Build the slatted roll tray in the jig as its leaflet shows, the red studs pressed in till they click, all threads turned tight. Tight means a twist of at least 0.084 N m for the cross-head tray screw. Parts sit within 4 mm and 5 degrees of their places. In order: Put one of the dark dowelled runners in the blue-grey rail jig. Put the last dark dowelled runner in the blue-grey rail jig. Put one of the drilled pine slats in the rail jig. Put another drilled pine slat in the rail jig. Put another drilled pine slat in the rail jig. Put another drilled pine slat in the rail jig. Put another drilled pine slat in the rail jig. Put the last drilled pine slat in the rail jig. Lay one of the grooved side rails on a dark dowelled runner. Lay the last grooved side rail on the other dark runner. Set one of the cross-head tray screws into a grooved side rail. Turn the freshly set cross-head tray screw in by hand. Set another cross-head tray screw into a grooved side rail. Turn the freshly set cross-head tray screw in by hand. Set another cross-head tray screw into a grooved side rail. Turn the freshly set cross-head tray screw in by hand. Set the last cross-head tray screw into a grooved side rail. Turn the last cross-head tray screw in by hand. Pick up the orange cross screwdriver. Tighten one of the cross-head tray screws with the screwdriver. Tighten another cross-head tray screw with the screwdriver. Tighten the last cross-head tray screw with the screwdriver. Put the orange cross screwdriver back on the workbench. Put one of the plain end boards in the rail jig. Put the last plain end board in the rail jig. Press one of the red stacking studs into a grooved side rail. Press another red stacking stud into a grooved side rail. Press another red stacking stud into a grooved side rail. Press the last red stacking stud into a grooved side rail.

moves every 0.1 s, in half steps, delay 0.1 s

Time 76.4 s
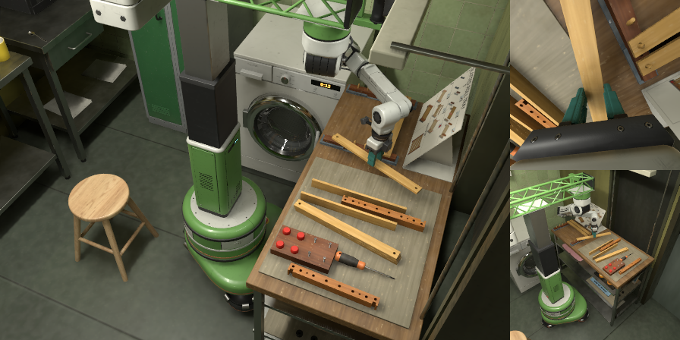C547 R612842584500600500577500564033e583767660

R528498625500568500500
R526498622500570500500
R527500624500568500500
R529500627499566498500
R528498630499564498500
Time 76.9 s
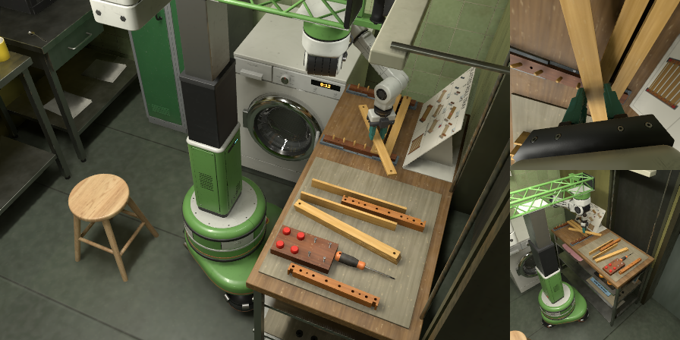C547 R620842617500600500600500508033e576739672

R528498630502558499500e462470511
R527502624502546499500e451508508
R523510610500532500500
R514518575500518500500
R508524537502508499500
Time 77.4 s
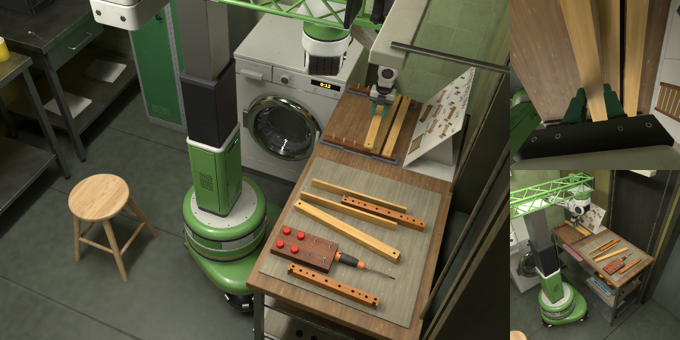C547 R627843650500600499593500463033e566734674

R503518512
hold
hold
hold
R502502499
R503506498
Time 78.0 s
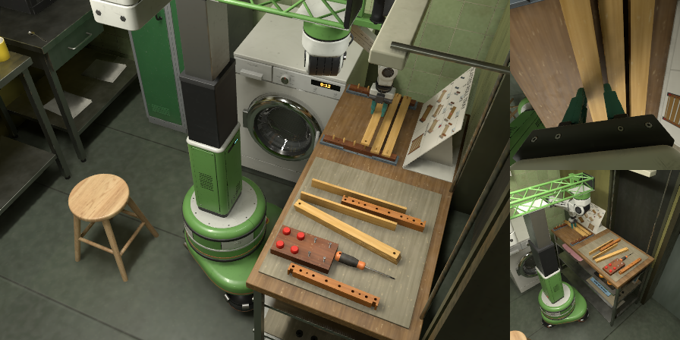C547 R628846655500600500591500460033e566736674

R503512498
R500516500
R498520501
R498520501
R497520499
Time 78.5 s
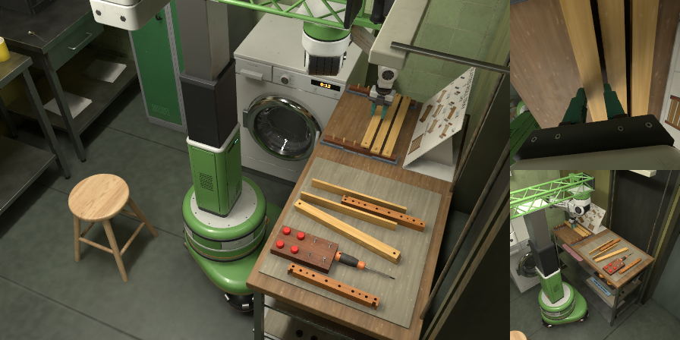C547 R628850655500600500591500460033e567739673

R498518501e493522497
R498512501e492518498
hold
R500500500500500500500
hold
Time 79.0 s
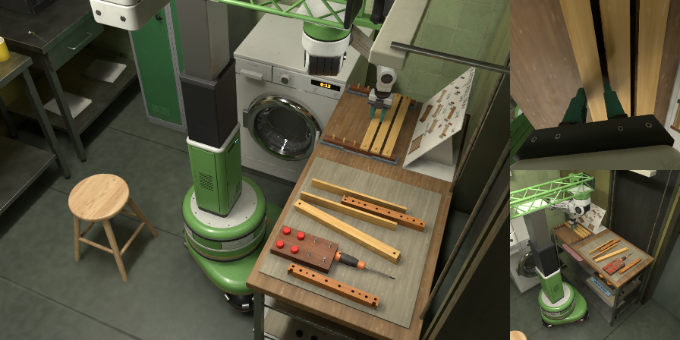C547 R628854655500600500591500460033e566743673

hold
R500500500500500500510
R500500500500500500505
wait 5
R500498500
R500488500500500500506
R499474498
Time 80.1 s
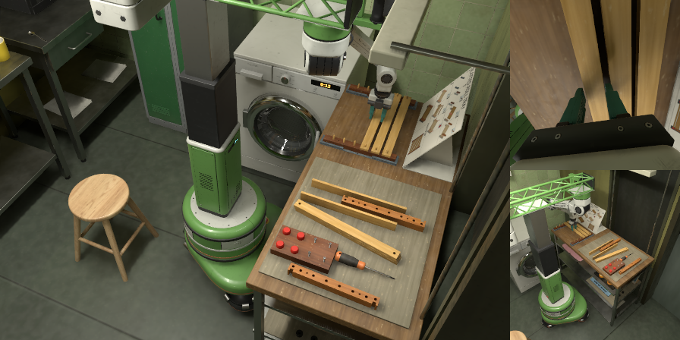C547 R628854655500600500591500460038e566743673

R494460482500504500500
R482450455500512500500
R471454424500518500500
R464474400500526500500
R459492385500532500500
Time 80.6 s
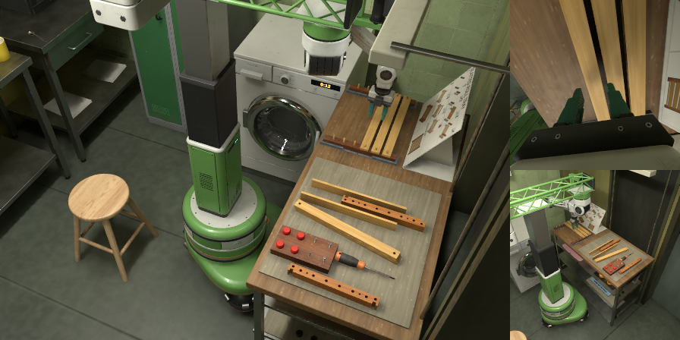C547 R625844646500600500588500453044e564736674

R457498381500538500500
R457498381498542501500
R457500381498544501500
R457500381500546500500
R458500383501548502500
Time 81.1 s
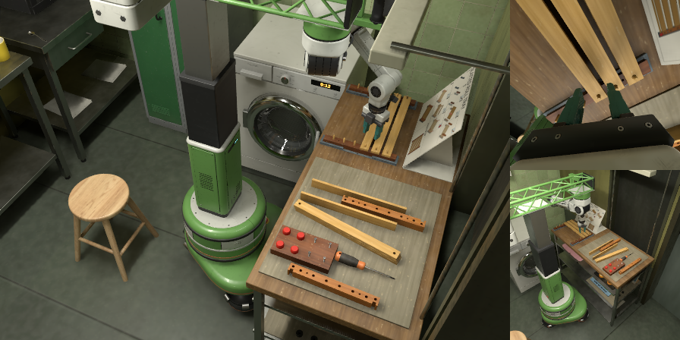C547 R614842615501600500566499425044e574738672

R458500383501550502500
R457500381500552500500
R457500381500552500500e599560432
R457500381500552500500e598566419
R457498381500552500500e598568402
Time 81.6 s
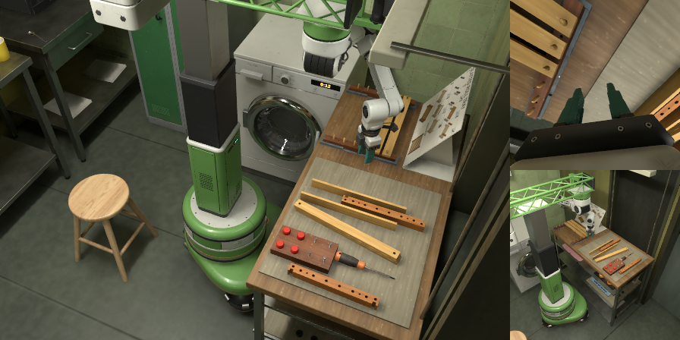C547 R603843584500600500526500403044e598750660

R457498381500552500500e593568387
R458500383500550500500e585568373
R458500383500548500500e572564362
R457500381500546500500e559560356
R457498381500544500500e544552351
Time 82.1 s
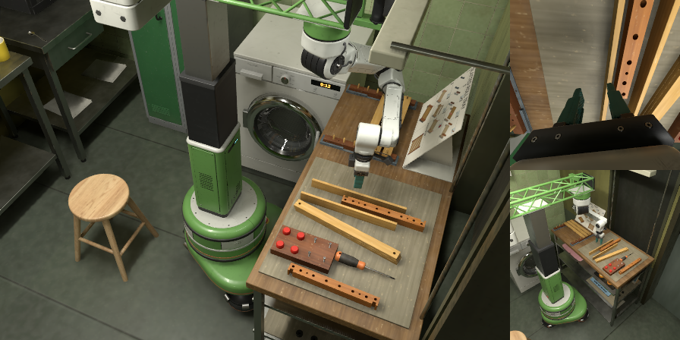C547 R592843553501600500480500402044e621768629

R457500381500540500500e529548353
R457500381500534500500
R459508387498528501500
R463518399498522501500
R474528425499514498500
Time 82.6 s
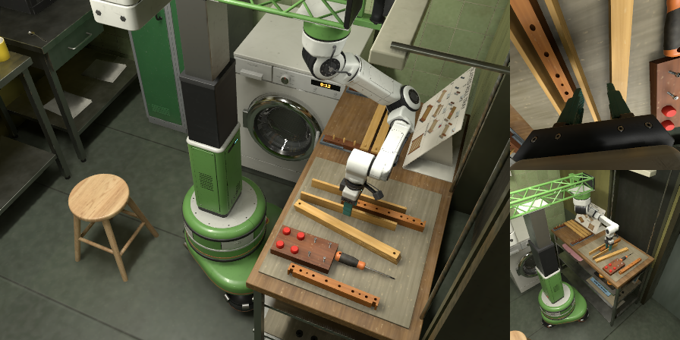C547 R580843522500600501448500415044e628780590

R487532459
R497526488
R502514499498500501500
hold
hold
